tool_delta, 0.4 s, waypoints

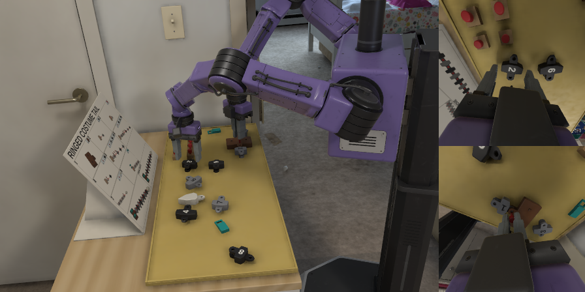R 17 643 1258, 0 100 0, -66 0 75, 12. L -155 665 1166, 0 100 0, 95 0 -32, 60. Base. Camera 1500, -4 48 88, 100 8 0

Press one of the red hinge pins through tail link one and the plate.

R500500527500500500488 L501500521500500500500 B500500500
